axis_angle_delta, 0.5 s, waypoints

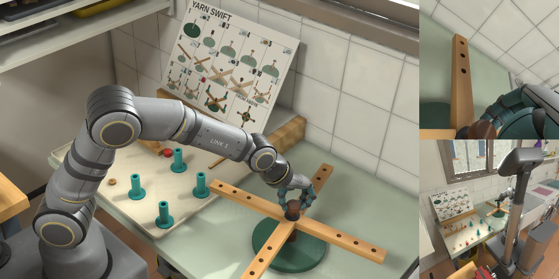R 488 -247 135, -1 1 -100, 88 -48 -1, 27, tips 12 20 104, 18 59 106, 3 59 105. Base. Camera -266 -717 991, 57 56 -61, 70 -72 0

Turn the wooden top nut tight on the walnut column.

position: 0.0 0.0 0.1; rotation: -0.01 -0.01 -1.00 60.1; gripper: 1.2; thumb: 0.2 1.1 -0.2; index: -0.1 -1.0 -0.2; middle: 0.0 -0.3 0.0
base: 0.0 0.0 0.0
